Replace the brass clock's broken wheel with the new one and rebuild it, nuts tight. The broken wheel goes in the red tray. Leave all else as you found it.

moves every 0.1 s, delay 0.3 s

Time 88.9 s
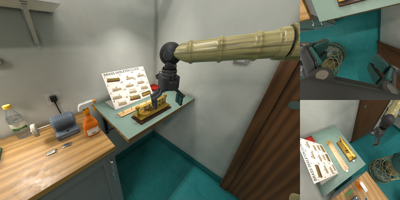C527 R520568374500600500596500527112e628501320

hold
B501500497
B504500488
R500500500 B508500477
R501500500 B512500465
R501500500 B515499454
B518499445
R501499499 B521499438
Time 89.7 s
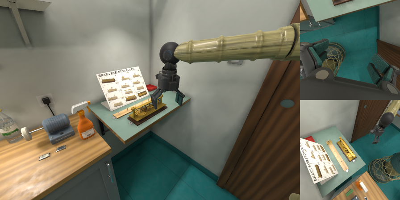C527 R520568374500600500596500527112e627501321

B523499432
R500500500 B525498426
B527498422
B527498422
B526498424
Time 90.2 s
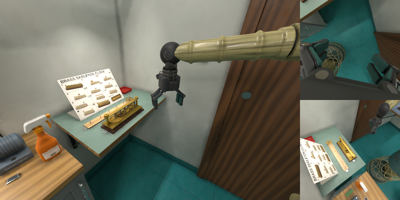C527 R521568374500600500596500527112e626501322

B525498426
B524498430
B522498436
B519499444
B516499453
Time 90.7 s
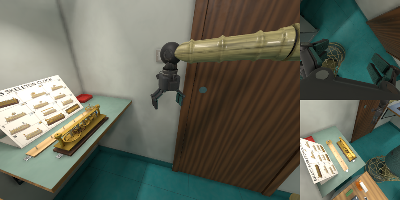C527 R521568374500600500596500527112e626502322

B513499461
B509499472
R498500500 B505499484
B502499495
B502500506
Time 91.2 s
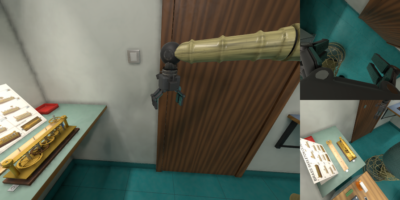C527 R521568374500600500596500527112e627502321

B504500517
R499500501 B506500527
R497500501 B508500537
B510500546
B512500554
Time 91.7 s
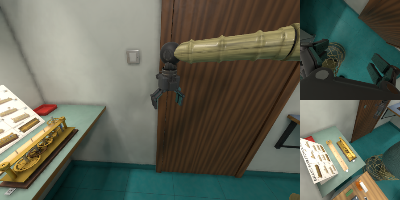C527 R520568374500600501596500527112e628501320

B513500562
R498500500 B515501568
B516501573
B517501576
B518501580
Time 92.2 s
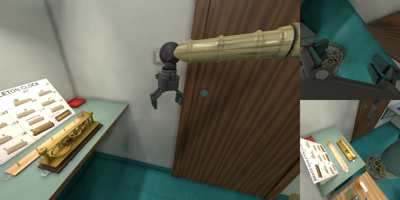C527 R520568374500600500596500527112e627501320

B519501583
B518501582
B518501582
B518501579
B517501576
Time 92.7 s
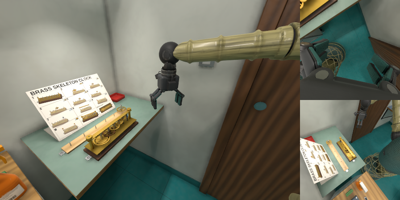C527 R520568374500600500596500527112e630501315

B516501572
B515501566
B513501557
B511501548
R501500499 B509501540
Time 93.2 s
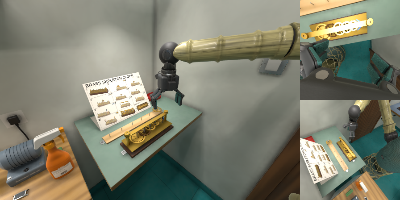C527 R520568374500600500596500527112e627501320

B507500530
R501499499 B505500520
R501499499 B502500510
R501499499
hold
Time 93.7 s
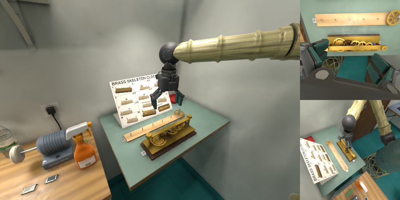C527 R520568374500600500596500527112e627501320

hold
hold
R500500500
hold
hold
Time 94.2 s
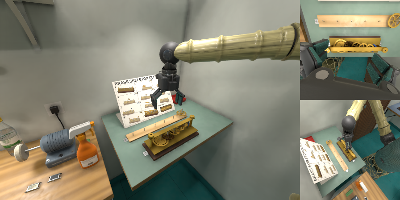C527 R520568374500600500596500527112e628501320

hold
R496500495500500500460
R490500489500504500460
R482499480500519500460
R476499472500535500460e480473487
R475499470500540500467e477470484
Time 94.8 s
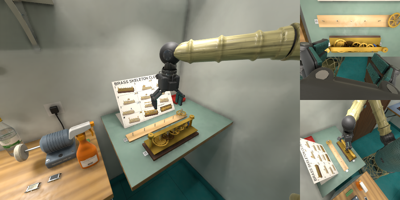C527 R520568374500600500596500527112e627501320

R477499473500539500500e477472485
R481501479500532500500e486486495
R485504483499525500500e492495501
R490509488499521501500e492494499
R493512491500519501500e489491496
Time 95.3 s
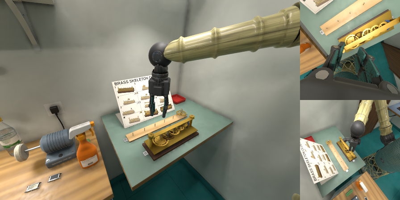C527 R509568360500600501595500470040e617487313

R495516494500521500500e488489495
R497521497500524500500e487489495
R499524499500523500500e487491497
R500523499500518500500e488493499
R500516500500510500500e493497501
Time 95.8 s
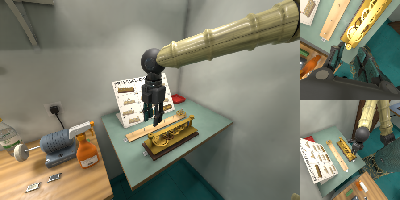C527 R503573353500600500574500433040e611482312

R500509500
hold
hold
hold
hold
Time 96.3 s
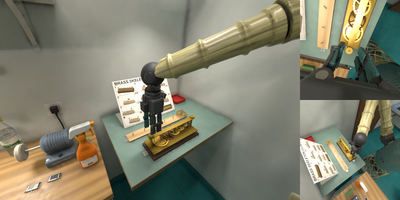C527 R503583353500600500554500416040e606479312

hold
R498506499501500500495
R496512498
R495516497
R496517498e494502508
R498515499
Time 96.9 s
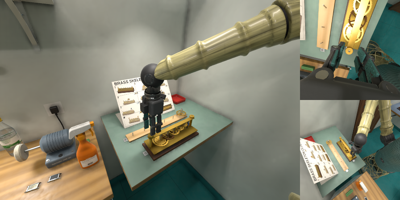C527 R503585353500600501554500416036e605479312

R500510500
hold
hold
R499500500500500501480
R499500500
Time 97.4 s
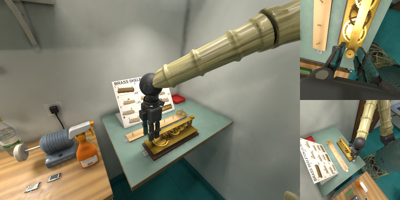C527 R502592352500600501554500416035e602480315

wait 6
R499499500
hold
hold
R499499500500476499500e511513512
R499499500500451499500
R499499500500443500500e524532525
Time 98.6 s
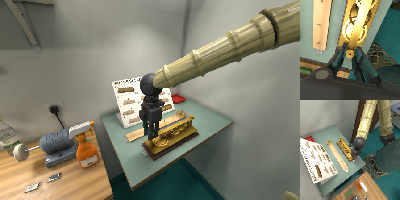C527 R501592352500600500554501416023e602480315

R499499500500442500500
R499499500499443500500e519531522
R499499500499443500500
R500499500499444500500e514528519
R500499500500445500500
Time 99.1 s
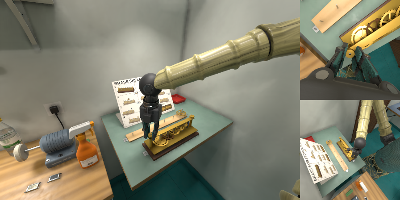C527 R501592352500600501598500478023e610491324

R500499500500446500500e510525515
R500499500500446500500
R500500500499446500500e508523514
R500500500499446500500
R500500500500446500500e506521511
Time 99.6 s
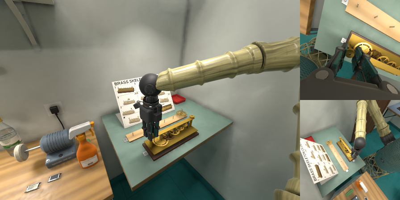C527 R501592352500600501568499573023e617506334

R500500500500446500500
R500500500500447499500e503518510
R500500500500446499500
R500500500500445499500e503518510
R500500500500446500500
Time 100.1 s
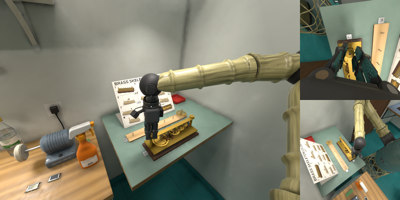C527 R501592352500600501483499599023e620517340

R500500500499446500500e502517508
R500500501500446499500
R500500501500447499500e500516508
R499500500500449499500
R499500500500449500500e500514507
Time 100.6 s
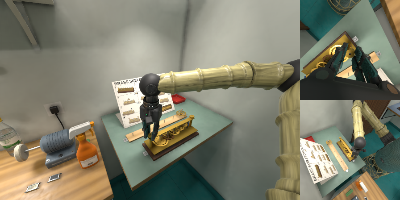C527 R501592352500600501404500529023e622526345

R499500500500452500510
R499500500500469500500
hold
R500500500
R500500500500504500500
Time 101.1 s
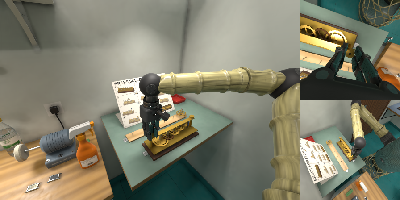C527 R501592352500600501421500438023e622534349

R500500500500522500500e500496498
R499499499500541500500
R499499499500550500500e499487495
R500499500500551500500
R500500500500551500500e499487494
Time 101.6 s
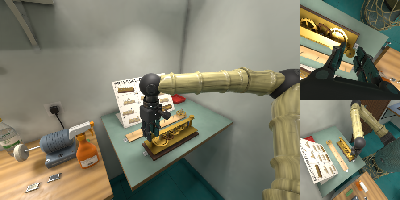C527 R501592352500600501419500441033e622533349

R500500500500552500500
R499500499500553500500e498485493
R499499499501554500500
R500499500501554500500e497484491
R500499500500554500500
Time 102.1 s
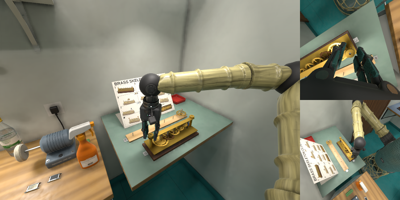C527 R501592352500600500405500532033e621526345

R500500500500553501500e497484491
R499499500500553500500
R499499499500554500500e495481490
R500499499500554500500
R500500500500554500500e495481488
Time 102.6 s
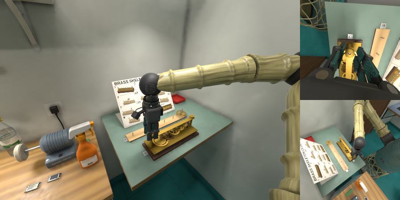C527 R501592352500600501478499597033e620517340

R500499500500553500500
R499500500500554500500e493479487
R499499500501554500500
R500500499501554500500e490476484
R500499499500555500500
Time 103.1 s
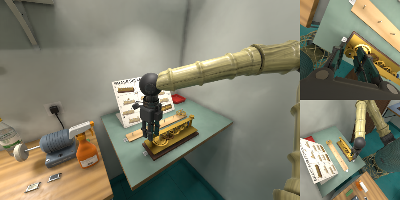C527 R501592352500600500571500570033e617505334

R500499500500556501500e486473481
R499499501500557500500e484472480
R500500500500558500500e480470477
R500499499501554500481e479470476
R500499499501534500500
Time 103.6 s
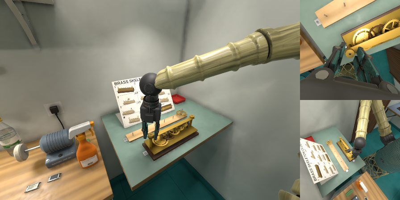C527 R501592352500600501597500474033e611492325

R499499500500513500500
hold
hold
hold
R500500500500474500500e512515512
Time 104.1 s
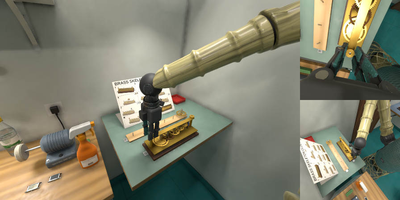C527 R501592352500600501553501415023e603480316

R499500500500450500500e521528523
R499500500500442500500e523533526
R499500500500442500500
R499500500499443500500e517531522
R499500500499443500500
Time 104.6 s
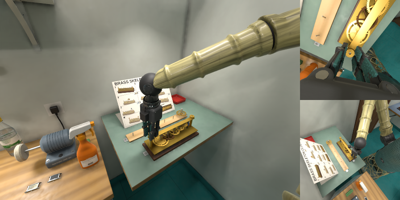C527 R502592352500600501572500431023e607486320

R499500500499444500500e513528519
R499501500500445500500
R499501500500445500500e509525516
R499501500500445500500
R499501500500445500500e507524514
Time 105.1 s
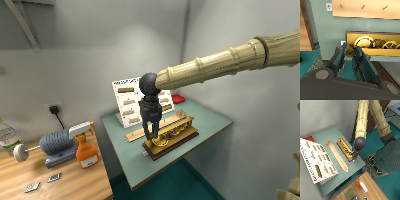C527 R501592352500600501595500531023e615501331

R499501500499446500500
R499501500499446500500e504522512
R499501500500446500500
R499501500500446500500e504520511
R499501500500445500500
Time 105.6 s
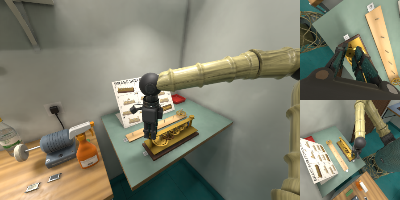C527 R501592352500600501514499599023e619513338

R499501500500446500500e503519510
R499501500500445500500
R499501500499446500500e502518509
R499501500499446499500
R499501500500447499500e500515508
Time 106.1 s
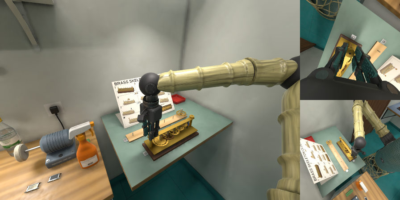C527 R501592352500600501430500571023e621523344

R499501500500448500500
R499501500499449500500e500517508
R499501500500452500510
R499501500500469500500
hold
